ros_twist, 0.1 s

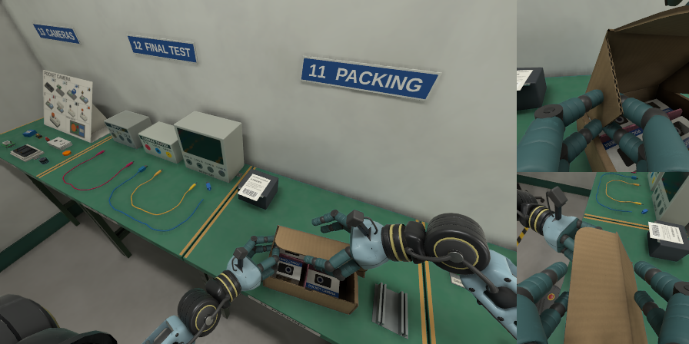R 399 -20 214, 11 77 -63, 99 -2 15, 69, tips 18 -44 131, 19 40 131, -19 44 131, -19 -41 131. L 415 82 117, 89 -44 -14, -44 -90 6, 0, tips 19 7 132, 19 -6 130, -19 -7 131, -19 7 130. Base. Camera 131 26 635, 71 24 -67, 32 -95 0

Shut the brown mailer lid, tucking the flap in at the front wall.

right_twist: {linear: {x: -0.030, y: 0.007, z: 0.089}, angular: {x: 0.00, y: 0.00, z: 0.00}}
right_gripper: {position: 0.071}
right_thumb: {thumb_x: 0.000, thumb_y: 0.027, thumb_z: 0.000}
right_index: {index_x: 0.000, index_y: 0.000, index_z: 0.000}
right_middle: {middle_x: 0.000, middle_y: 0.000, middle_z: 0.000}
right_ring: {ring_x: 0.000, ring_y: 0.000, ring_z: 0.000}
left_twist: {linear: {x: 0.000, y: 0.000, z: 0.000}, angular: {x: 0.00, y: 0.00, z: 0.00}}
left_gripper: {position: 0.000}
left_thumb: {thumb_x: 0.000, thumb_y: 0.000, thumb_z: 0.000}
left_index: {index_x: 0.000, index_y: 0.000, index_z: 0.000}
left_middle: {middle_x: 0.000, middle_y: 0.000, middle_z: 0.000}
left_ring: {ring_x: 0.000, ring_y: 0.000, ring_z: 0.000}
cmd_vel: {linear: {x: 0.000, y: 0.000}, angular: {z: 0.00}}
